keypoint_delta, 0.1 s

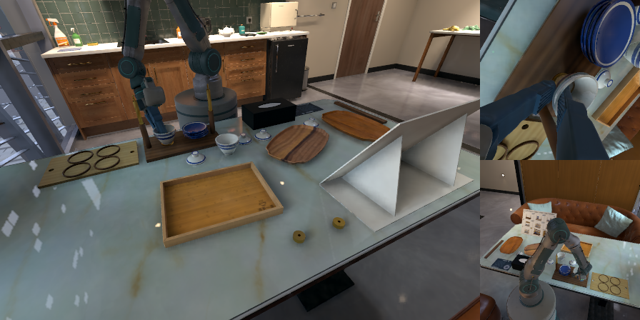R -324 388 788, 34 88 -34, 63 -48 -62, 10. Base. Camera 1187, -2 56 83, 100 3 0

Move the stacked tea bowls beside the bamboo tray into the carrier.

R500500500492506508509494492 B500500500
